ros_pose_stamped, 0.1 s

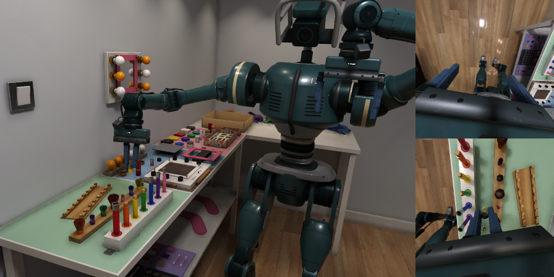R 422 -451 175, 19 8 -98, 38 -92 0, 17. L 379 173 438, 0 0 -100, 0 -100 0, 110. Base. Camera 1166 226 556, -85 -45 -27, -48 88 5
right_pose: {position: {x: 0.4222, y: -0.4513, z: 0.1748}, orientation: {x: -0.976, y: -0.193, z: -0.101, w: 0.021}}
right_gripper: {position: 0.0167}
left_pose: {position: {x: 0.3791, y: 0.1728, z: 0.4380}, orientation: {x: -1.000, y: -0.001, z: -0.001, w: 0.000}}
left_gripper: {position: 0.1100}
base: {forward: 0.0000, left: 0.0000, turn_left: 0.000}

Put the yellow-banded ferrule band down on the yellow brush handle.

right_pose: {position: {x: 0.4537, y: -0.4153, z: 0.1753}, orientation: {x: -0.972, y: -0.216, z: -0.092, w: 0.025}}
right_gripper: {position: 0.0000}
left_pose: {position: {x: 0.3792, y: 0.1728, z: 0.4380}, orientation: {x: -1.000, y: -0.001, z: 0.000, w: 0.000}}
base: {forward: -0.0001, left: 0.0000, turn_left: 0.000}
